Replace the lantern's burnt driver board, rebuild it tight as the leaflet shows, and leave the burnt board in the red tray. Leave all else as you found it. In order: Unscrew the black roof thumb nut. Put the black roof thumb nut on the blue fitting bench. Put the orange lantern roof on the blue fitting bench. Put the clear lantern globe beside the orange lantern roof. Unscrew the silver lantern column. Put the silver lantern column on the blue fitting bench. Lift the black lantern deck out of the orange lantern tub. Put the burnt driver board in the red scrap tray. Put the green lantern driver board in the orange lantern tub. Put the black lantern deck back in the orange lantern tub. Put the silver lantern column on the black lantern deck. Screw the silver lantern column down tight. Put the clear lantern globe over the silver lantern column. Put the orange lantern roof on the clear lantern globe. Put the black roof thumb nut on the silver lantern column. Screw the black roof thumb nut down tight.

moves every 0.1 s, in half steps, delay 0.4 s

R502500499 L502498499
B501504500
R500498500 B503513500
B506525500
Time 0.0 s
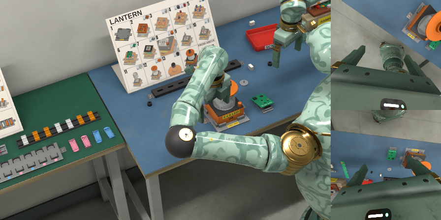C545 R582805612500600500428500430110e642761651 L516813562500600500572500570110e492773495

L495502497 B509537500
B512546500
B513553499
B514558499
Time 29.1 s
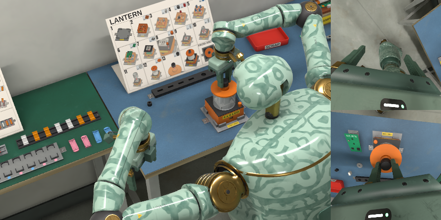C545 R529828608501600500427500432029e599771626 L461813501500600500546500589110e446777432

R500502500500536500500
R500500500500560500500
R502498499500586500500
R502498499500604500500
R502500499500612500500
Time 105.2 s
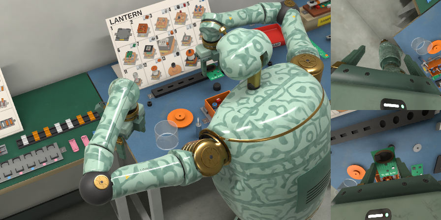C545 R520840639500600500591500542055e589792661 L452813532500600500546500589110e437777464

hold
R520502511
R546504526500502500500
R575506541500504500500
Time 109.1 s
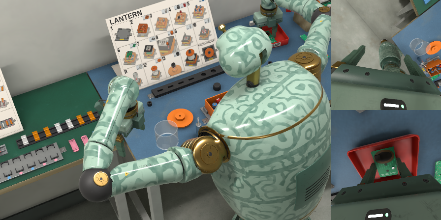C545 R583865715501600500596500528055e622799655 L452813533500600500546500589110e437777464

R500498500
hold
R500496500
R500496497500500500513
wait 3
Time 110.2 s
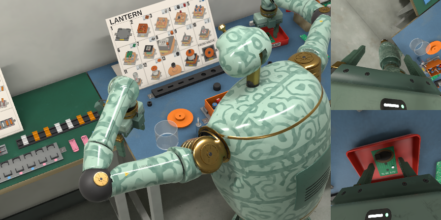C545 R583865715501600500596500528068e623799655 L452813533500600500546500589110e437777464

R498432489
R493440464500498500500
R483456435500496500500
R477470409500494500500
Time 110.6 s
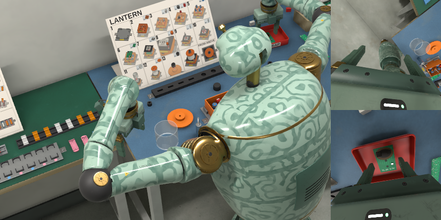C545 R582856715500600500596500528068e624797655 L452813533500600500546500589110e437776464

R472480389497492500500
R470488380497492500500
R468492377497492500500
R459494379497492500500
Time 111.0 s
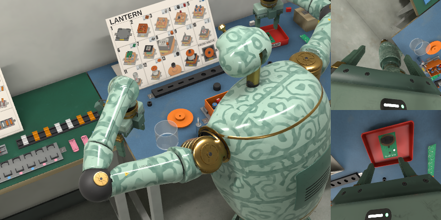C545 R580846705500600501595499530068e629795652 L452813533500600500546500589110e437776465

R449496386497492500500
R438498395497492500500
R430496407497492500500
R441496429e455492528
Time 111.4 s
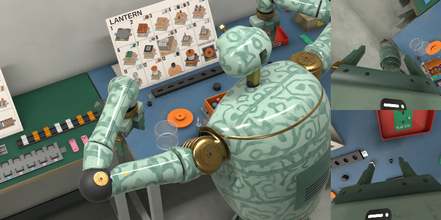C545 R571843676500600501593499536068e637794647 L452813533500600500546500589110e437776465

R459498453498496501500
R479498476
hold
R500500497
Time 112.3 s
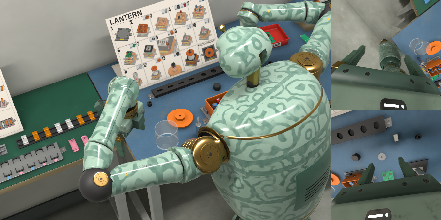C545 R555843654500600500591500542068e627793653 L452813533500600500546500589110e437777465

B460519500
B456522500
B457522500
B463518500
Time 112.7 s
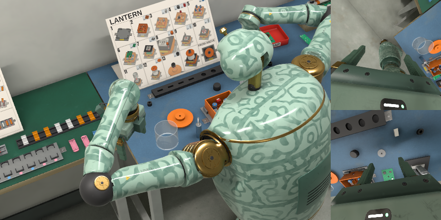C545 R557843646500600500591500542068e630793644 L454813525500600500546500589110e439777456

B471514500
B484508500
hold
hold
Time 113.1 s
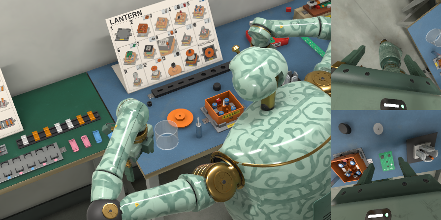C545 R563842628500600500591500542068e635793629 L460813507500600500546500589110e444777441

hold
hold
hold
hold
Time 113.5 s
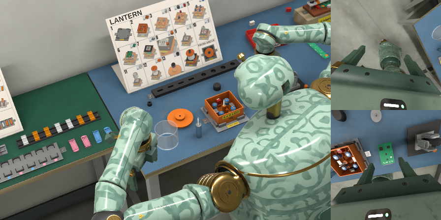C545 R565843622500600500591500542068e637793621 L462814501500600500546500589110e447777432

hold
hold
R502502499
R500516500
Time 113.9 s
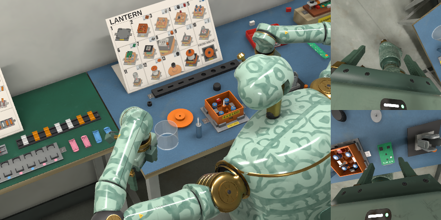C545 R565843622500600500591500542068e637793621 L462813501500600500546500589110e447777432

R500534500
R500552500
R502562499
R502554499
R499538498
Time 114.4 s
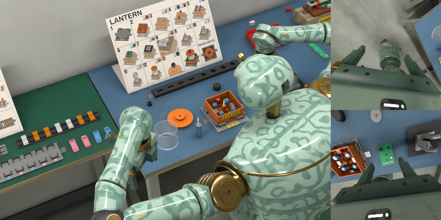C545 R565845622501600500591500542068e637795621 L462813501500600500546500589110e447777432

R499520498
hold
hold
R500498500500502500500
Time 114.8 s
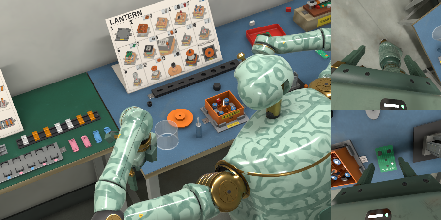C545 R565857622501600500591499542068e637797621 L462813501500600500546500589110e447777433

hold
hold
hold
hold
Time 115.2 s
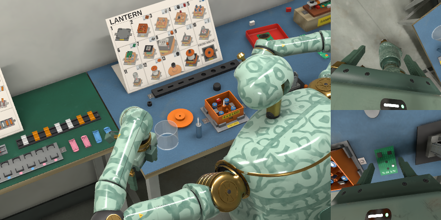C545 R565859622501600500591500542068e637798621 L462813501500600500546500589110e447777433

R502500499
R503500497
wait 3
R503508500500498500500
R503518500500496500500
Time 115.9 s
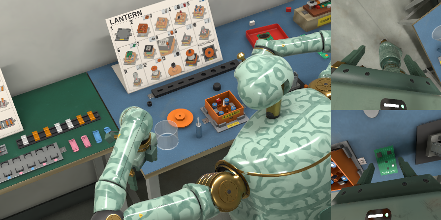C545 R565859621501600500591500541068e637798621 L462813501500600500546500589110e447777433

R502522499
R500520500
R500510500
R502502499501500502484
hold
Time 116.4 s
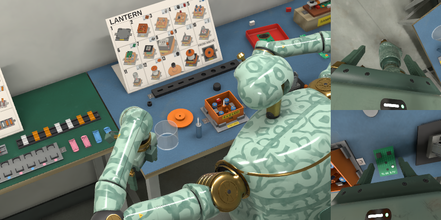C545 R565861622501600500590500543068e637799621 L462813501500600500546500589110e447777433

hold
R500500500
R500496500500500500496
R500478500
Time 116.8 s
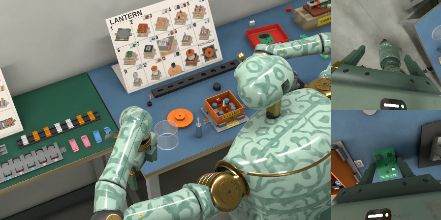C545 R565864621500600500590500543055e637800621 L462813501500600500546500589110e447777433

R502458499
R502438499
R499426498
R488428495
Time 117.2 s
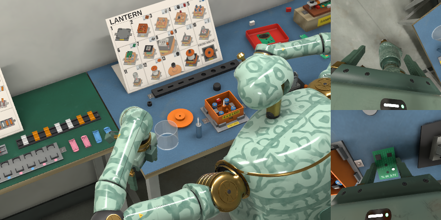C545 R565862622500600500590500543055e638799621 L462813501500600500546500589110e447777433

R471440488
R445462479499500498500e439482527
R420482469
R405492463
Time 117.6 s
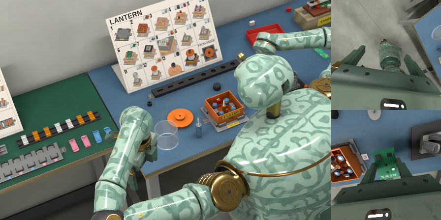C545 R564848621500600500590500543055e637795621 L462813501500600500546500589110e447777433

R399498460
R403504462500502503500
R416512467
R443522478
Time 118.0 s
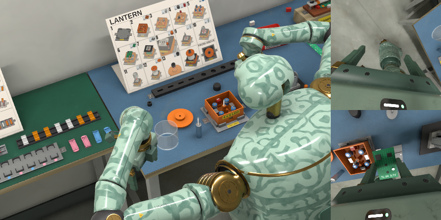C545 R548842615501600500590499543055e619793628 L462813501500600500546500589110e447777433

R474528488
R492520497
hold
R500500500500500500500
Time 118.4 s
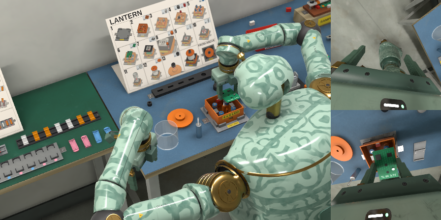C545 R531844609501600500591499542055e602794630 L462813501500600500546500589110e447776433

hold
R502500499
R503502497
R504504499
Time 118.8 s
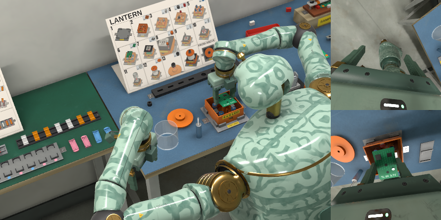C545 R529847608500600500591500542055e599796630 L462813501500600500546500589110e447777432

R504506499
R502510499
R500500500500500500500
R502500499
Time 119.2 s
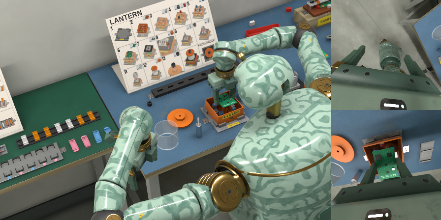C545 R529848608500600500591500542055e599796630 L462813501500600500546500589110e447777432

hold
hold
hold
hold
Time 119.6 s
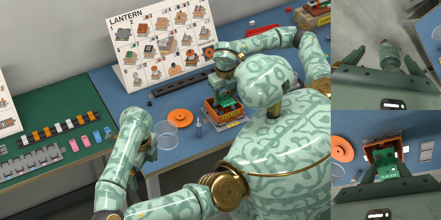C545 R529848608500600500591500542055e599796630 L462813501500600500546500589110e447777432

hold
R503502497499500498500
R503508497
R503512497
R502516499
R502500499
R502498499499500498500
hold
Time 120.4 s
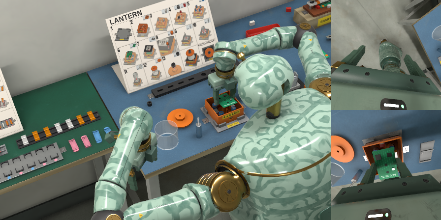C545 R529848608500600500591500542055e599797630 L462813501500600500546500589110e447777432

hold
hold
hold
R502494499
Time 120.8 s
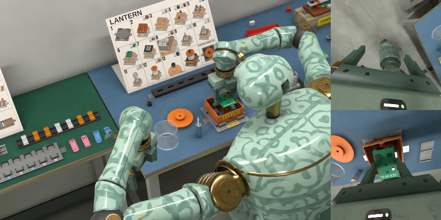C545 R529848608500600500591500542055e599796630 L462814501500600500546500589110e447777433

R502490499
R502490499
hold
hold
R501500502
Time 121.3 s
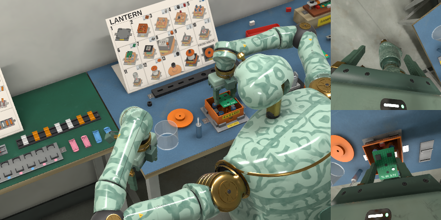C545 R530847607500600500591500542055e599796630 L462813501500600500546500589110e447777432

hold
R500502500
R498504501500502500500
R498506501
R500508500
R502510499
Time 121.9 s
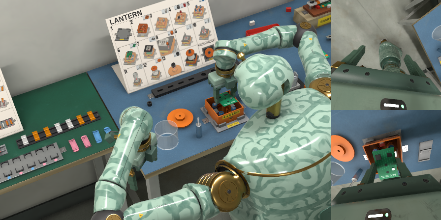C545 R530847608500600500591500542055e599796630 L462813501500600500546500589110e447777432

R502510499
R502498499
hold
R500500500
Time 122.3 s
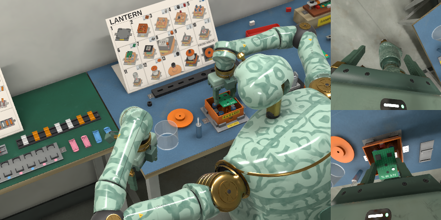C545 R529848608500600500591500541055e599797630 L462813501500600500546500589110e447777432

hold
hold
hold
hold
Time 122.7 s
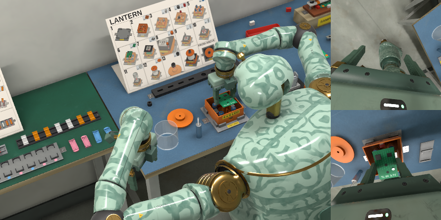C545 R529848608500600500591500541055e599797630 L462813501500600500546500589110e447777432

R502500499
R502502499
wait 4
R503502500
R502502499
R502502496
R500502497
R499502498
hold
hold
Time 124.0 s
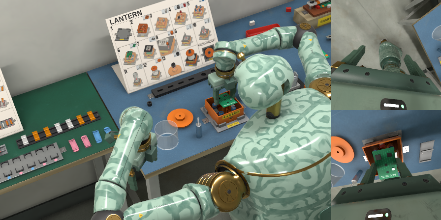C545 R529848608500600500591500541055e599797630 L462813501500600500546500589110e447777432

R500502503
R501502502
R503502500
R504502499
R506502498
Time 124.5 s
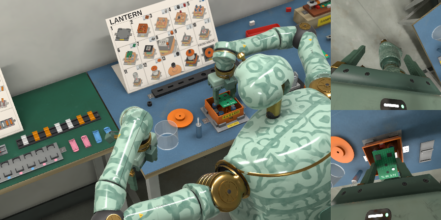C545 R529848608500600500591500541055e599797630 L462813501500600500546500589110e447777432

R507502496
R506502495
R503502495
R502502493
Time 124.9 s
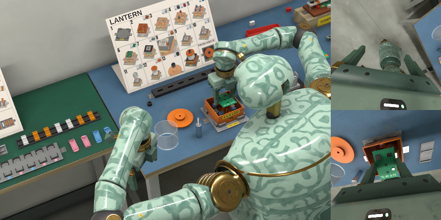C545 R529848608500600500591500541055e599797630 L462813501500600500546500589110e447777432

R499504493
R498502494
R498502494
R496502495
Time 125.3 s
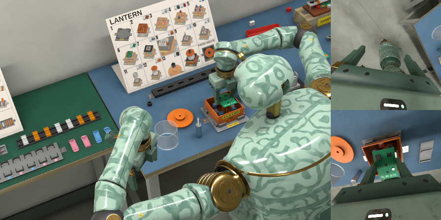C545 R530848608500600500591500541055e599797630 L462813501500600500546500589110e447777432

R496502498
R496502501
R497502503
R501502504
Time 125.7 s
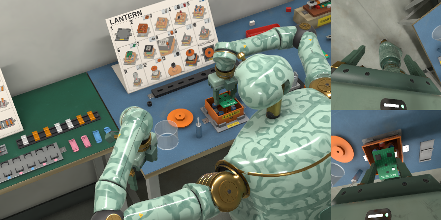C545 R530848607500600500591500541055e599796630 L462813501500600500546500589110e447777433

R502502506
hold
R500502497
hold
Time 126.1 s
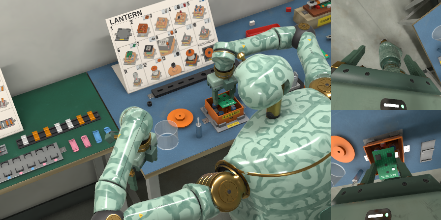C545 R529848607500600500591500541055e598797630 L462813501500600500546500589110e447777432

R500504497
hold
R502502499
hold
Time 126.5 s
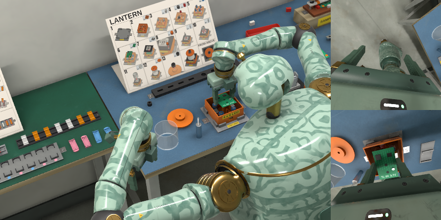C545 R529848608500600500591500541055e598797630 L462813501500600500546500589110e447777432

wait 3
R503502500
R504502502
R506502500
R506502500
R507502502
R506502500
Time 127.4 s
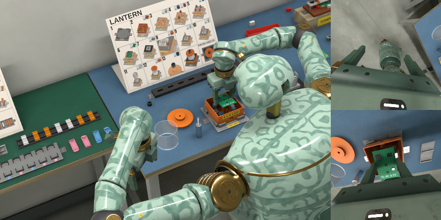C545 R529848608500600500591500541055e599797630 L462813501500600500546500589110e447777432

R506502498
hold
R506502495
R506502495
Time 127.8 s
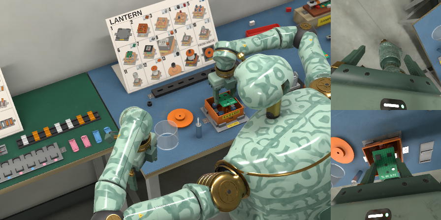C545 R530848609500600500591500541055e599797630 L462813501500600500546500589110e447777432

R505502493
hold
R503502492
R502502490
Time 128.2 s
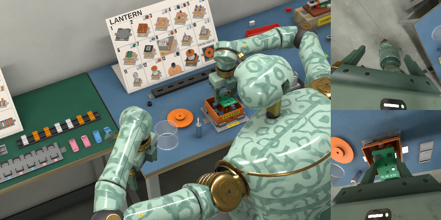C545 R530848608500600500591500541055e600797630 L462813501500600500546500589110e447777432

R501502492
R499504493
R498502494
hold
